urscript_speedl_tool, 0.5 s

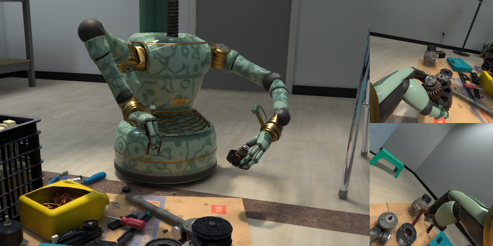R -76 322 1042, 31 87 -39, 35 -49 -80, 0, tips 11 36 103, 17 41 105, 4 41 104. L 172 387 1140, -80 60 -4, -9 -6 99, 68, tips 12 1 105, 17 -80 105, 3 -80 105. Camera 568, 0 24 97, 100 -1 0

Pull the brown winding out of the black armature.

speedl(in_tool([-0.199, -0.083, -0.012, 0.23, -0.26, 0.53]), a=5) # right
rq_move(255) # right
set_thumb([0.000, 0.000, 0.000]) # right
set_index([0.000, 0.000, 0.000]) # right
set_middle([0.000, 0.000, 0.000]) # right
speedl(in_tool([-0.001, 0.019, 0.066, 0.07, -0.10, 0.00]), a=5) # left
rq_move(86) # left
set_thumb([0.000, 0.000, 0.000]) # left
set_index([0.000, 0.000, 0.000]) # left
set_middle([0.000, 0.000, 0.000]) # left
